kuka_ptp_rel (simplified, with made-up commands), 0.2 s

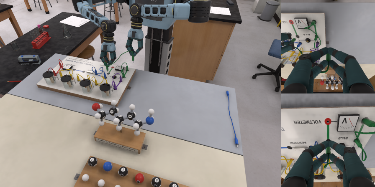R joints 85 43 -99 119 64 -73 -21, 449 -101 945, 29 7 -95, -20 98 1, 0, tips 19 -3 132, 19 7 133, -19 9 131, -19 -8 131. L joints 107 30 -101 123 -96 85 -165, 405 62 1047, 30 6 -95, -20 98 0, 0, tips 19 5 130, 19 -6 131, -19 -8 131, -19 9 131. Torso joints 747. Base. Camera 1154 511 1585, -63 -34 -70, -49 87 2

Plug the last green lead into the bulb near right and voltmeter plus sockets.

R: PTP_REL {A1 -0.48, A2 -0.13, A3 -0.25, A4 -0.27, A5 -0.57, A6 0.35, A7 0.06}
L: GRIP(0.2)
